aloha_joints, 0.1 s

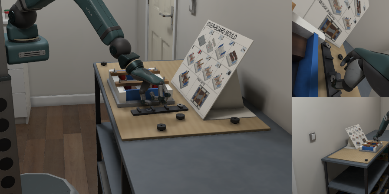R joints 71 54 81 -5 -16, 304 -686 905, -7 -28 -96, 52 -83 20, 15, tips 17 26 107, 17 68 108, 7 44 74. Torso joints 655. Base. Camera -401 -1792 1405, 49 81 -34, 86 -51 2
[1.236, 0.938, 1.418, -0.088, -0.271, 0.16, 0.017, 0.026, 0.107, 0.017, 0.068, 0.108, 0.007, 0.044, 0.074, 0.655, 0.000, 0.000, 0.000]

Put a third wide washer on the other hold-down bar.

[1.243, 0.921, 1.403, -0.005, -0.211, 0.16, 0.017, 0.025, 0.106, 0.017, 0.068, 0.108, 0.007, 0.044, 0.073, 0.655, 0.000, 0.000, 0.000]
